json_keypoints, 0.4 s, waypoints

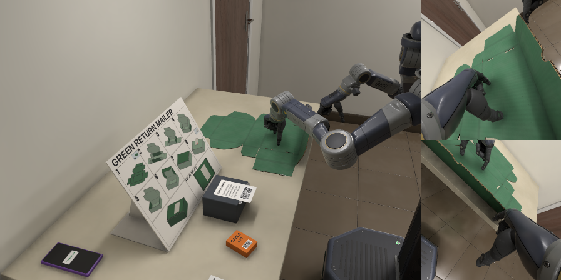R 350 -190 20, -9 -1 -100, 98 17 -9, 71, tips 15 -12 123, 15 105 124, 6 44 74, -10 41 66, -21 39 60. L 539 24 17, 1 0 -100, -36 93 -1, 51, tips 15 0 125, 14 -90 126, 6 -43 73, -10 -41 64, -21 -39 59. Base. Camera 337 1264 742, 32 -80 -51, -93 -36 -2
{"right": {"points": [361.0, -187.7, 139.0, 305.2, -197.2, 23.8, 394.9, -181.9, 15.3], "thumb": [14.7, -11.9, 122.8], "index": [15.3, 105.2, 123.8], "middle": [6.3, 43.7, 74.3], "ring": [-9.8, 40.5, 66.2], "little": [-21.5, 39.0, 59.9]}, "left": {"points": [537.6, 24.3, 136.7, 526.1, 57.1, 16.5, 551.4, -9.5, 17.0], "thumb": [14.9, -0.4, 124.7], "index": [13.7, -89.8, 125.8], "middle": [6.1, -43.5, 73.1], "ring": [-9.5, -40.8, 64.4], "little": [-21.5, -39.5, 58.6]}, "base": [0.0, 0.0, 0.000]}

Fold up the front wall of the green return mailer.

{"right": {"points": [407.7, -188.3, 145.2, 353.3, -199.5, 29.7, 440.9, -181.7, 21.6], "thumb": [14.8, -12.0, 122.8], "index": [15.8, 105.3, 123.8], "middle": [6.3, 43.7, 74.4], "little": [-21.3, 39.0, 60.0]}, "left": {"points": [536.8, 25.7, 121.4, 524.1, 59.6, 1.4, 549.7, -8.2, 1.4], "thumb": [14.8, -1.4, 124.2], "index": [14.7, -92.5, 125.6], "middle": [6.1, -43.5, 73.3], "little": [-21.3, -39.5, 58.7]}, "base": [-0.1, 0.0, 0.000]}
